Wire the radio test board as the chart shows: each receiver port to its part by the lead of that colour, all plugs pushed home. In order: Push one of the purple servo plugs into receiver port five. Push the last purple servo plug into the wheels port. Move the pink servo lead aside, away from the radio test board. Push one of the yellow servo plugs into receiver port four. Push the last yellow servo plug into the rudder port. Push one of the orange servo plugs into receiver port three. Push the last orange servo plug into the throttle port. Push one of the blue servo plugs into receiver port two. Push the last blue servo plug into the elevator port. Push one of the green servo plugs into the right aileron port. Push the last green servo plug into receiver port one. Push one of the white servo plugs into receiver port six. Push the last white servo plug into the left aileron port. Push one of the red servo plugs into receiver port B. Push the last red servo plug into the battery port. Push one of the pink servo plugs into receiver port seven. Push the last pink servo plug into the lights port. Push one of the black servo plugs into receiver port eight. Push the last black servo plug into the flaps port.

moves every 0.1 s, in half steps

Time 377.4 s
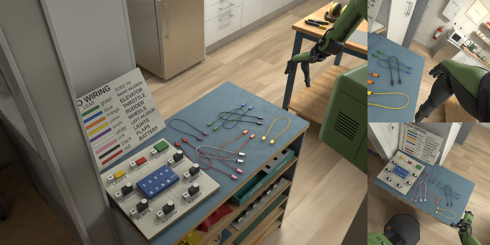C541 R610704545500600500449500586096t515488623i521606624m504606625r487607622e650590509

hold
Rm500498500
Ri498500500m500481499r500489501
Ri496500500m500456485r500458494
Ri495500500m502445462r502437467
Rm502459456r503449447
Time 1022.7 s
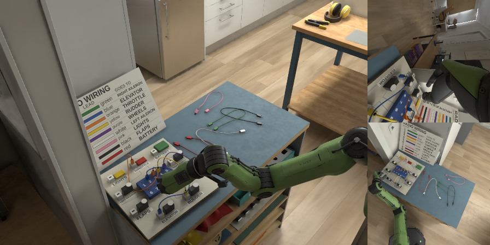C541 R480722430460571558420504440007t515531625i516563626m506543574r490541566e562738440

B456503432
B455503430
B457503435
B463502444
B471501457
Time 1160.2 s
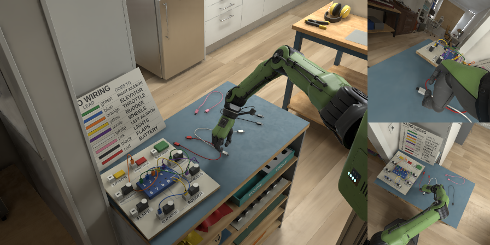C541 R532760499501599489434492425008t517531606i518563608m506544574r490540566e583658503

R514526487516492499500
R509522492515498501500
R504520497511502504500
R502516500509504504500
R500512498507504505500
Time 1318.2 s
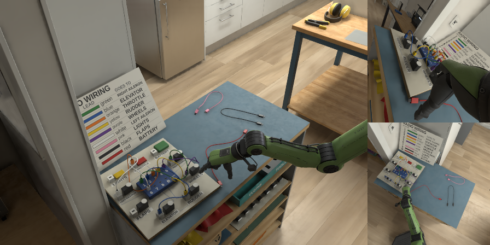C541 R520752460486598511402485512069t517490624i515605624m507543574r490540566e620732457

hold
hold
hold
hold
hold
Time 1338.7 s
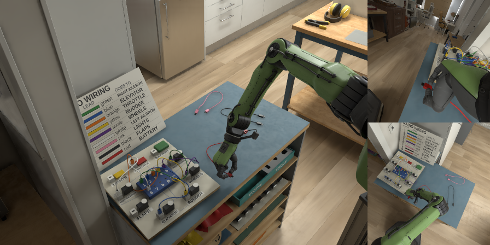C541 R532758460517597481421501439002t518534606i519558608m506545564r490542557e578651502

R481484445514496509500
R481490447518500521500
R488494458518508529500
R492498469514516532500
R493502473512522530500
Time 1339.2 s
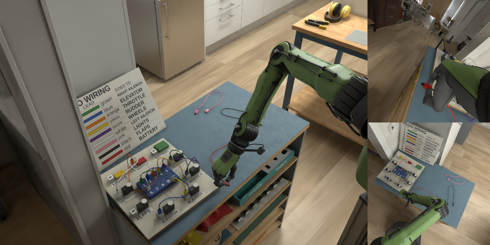C541 R528756450496600495417494444002t518534606i519558608m506545564r490542557e582655503

R493504473512526528500
R490508469513526526500
R486510470516522521500
R482516483523518514500
R482518500524512506500
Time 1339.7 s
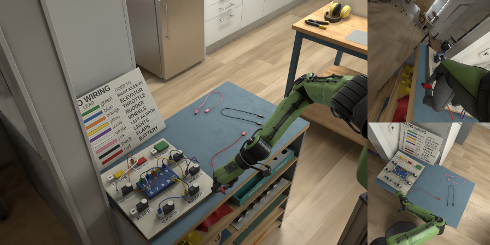C541 R524759445479597513410486459002t518534606i519558608m506545564r490542557e605683496

R489512504516506501500
R494506503
R498500500
hold
hold
hold
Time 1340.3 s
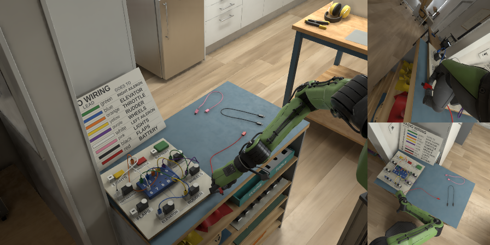C541 R523760446479596518409488460002t518534606i519558608m506545564r490542557e607689493

hold
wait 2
R498510500508506498500
R498518498515510495500
R499520496515510495500
R499518496511506494500
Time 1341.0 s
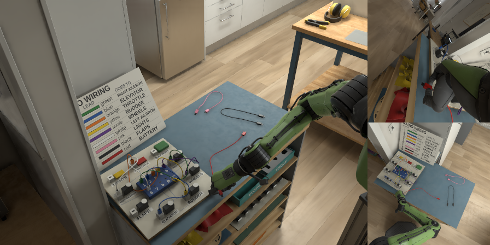C541 R522762446482595525407492464002t517534606i519558608m506545564r490542557e609696487

R500516500
R500512500
R500506500
hold
hold
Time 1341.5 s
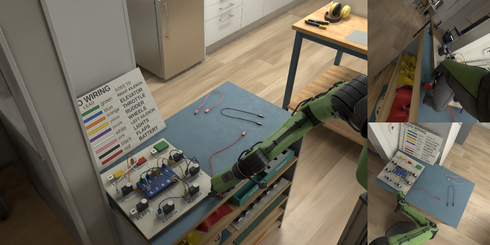C541 R523765446485595528406495465002t517534606i519558608m506545564r490542557e610699484

Rt501502499i500498499
Rt499500500i500499500
Rt500498500i500502500
Rt500497500i500503500
Rt500496500i500504500
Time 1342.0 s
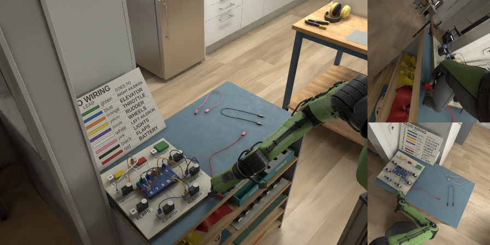C541 R522765446485595528406495465006t517532606i519560609m506545564r490542557e610699484

Rt500495501i499506500m500499502r500499502
Rt500498500i499504499m500499505r500499505
Rm500499507r500499505
R500496500m500500506r500499506
R500490500m500500505
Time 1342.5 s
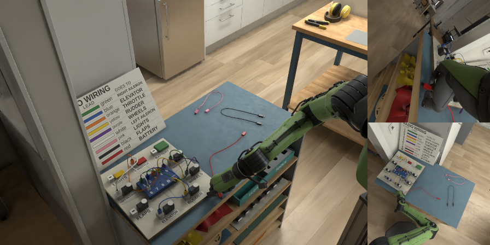C541 R522765446485595528406495465010t517529606i518565608m506543571r490541563e610699484

R500482500r500500503
R502474500500500502500
R502466500r500500501
R500458500500500502500
R500464500500500502500
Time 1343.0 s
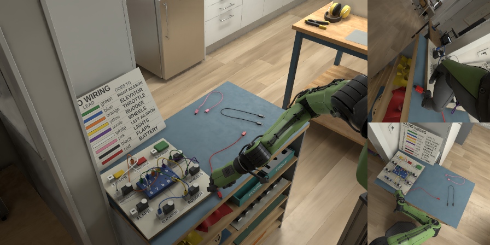C541 R522757446483594528407494465010t518529606i518565608m506543574r490540566e607694489

R500482500
hold
hold
Rt500499501i499501502
Rt501494509i498509511
Rt501481517i497524517
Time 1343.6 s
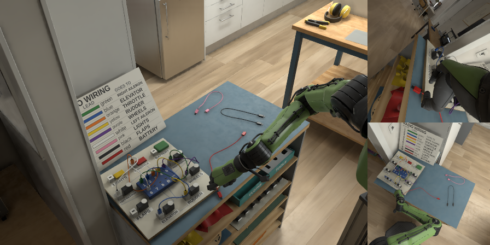C541 R522755446483594528407494465017t518525612i516571616m506543574r490540566e606692490

Rt501468516i498532513
Rt498468508i500526505
Rt498478501
Rt497491499i501507499
Rt498496499i500504499
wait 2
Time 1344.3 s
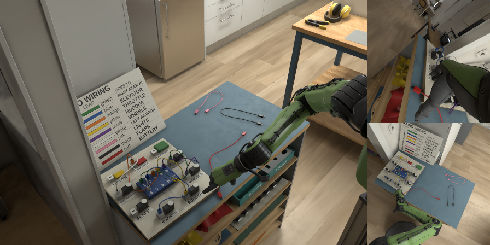C541 R522755446483594528407494465070t515489623i515605624m506543574r490540566e606692490

R501490504490496502500t500508501i500491501
R501484506478492502500t500511501i500489502
R499482506475486499500t500513501i500488501
R499486506476482494500t500512500i500487500
R496488503482480489500t500511500i500489500
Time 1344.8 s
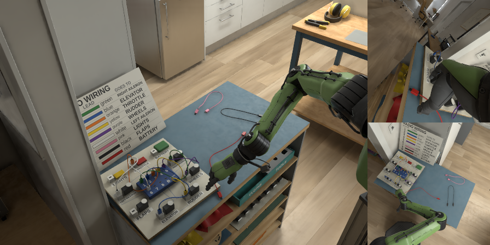C541 R522752447481597512410488458049t515503625i515590626m506543574r490540566e597673501

R496490501485480485500t500512500i500489500
R496492501486480482500t500512500i500488500
R496494503488480482500t500510500i500488500
R496494503488480480500t500509500i500488500
R494492501488482478500t500509500i500488500
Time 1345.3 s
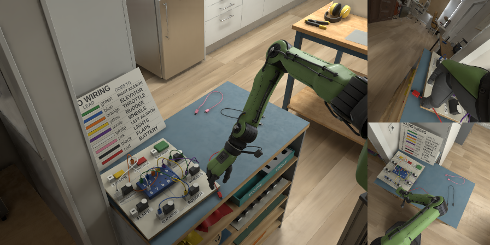C541 R522751447493600499417494445026t515518625i515573626m506543574r490540566e577651502

R494492501488486478500t500509500i500494500
R494492503487490476500t500503500
R495492505485496476500t500504499i501493499m500500499r500500499
R495490507483502477500t500503500i500498500m500500501r500500501
R495488507482508479500t500504499i500497499m499500500r500500499
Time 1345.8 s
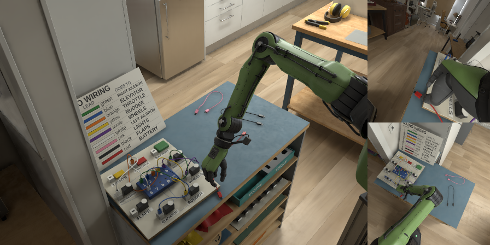C541 R521748447516598485421503438010t515528624i516562625m506543573r490540566e565642497

R498488509480512481500t500508498i500494498m500500498r500500498
R498488509479514484500t499501500i499501500m500500501r500500501
R498488509479516486500m500500501r500500501
R498490509479518488500
R498490509479518488500
